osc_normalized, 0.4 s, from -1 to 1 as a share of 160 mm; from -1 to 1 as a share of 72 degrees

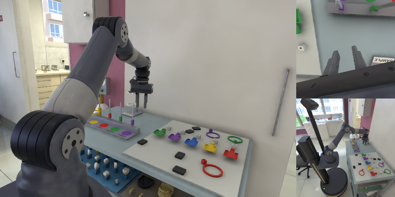R 624 160 118, 0 0 -100, -34 94 0, 31. Base. Camera -121 -366 383, 81 53 -24, 55 -83 4

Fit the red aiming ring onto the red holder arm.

[0.001, -0.590, -0.020, 0.006, 0.002, 0.124, 0.43, 0.000, 0.000, 0.000]
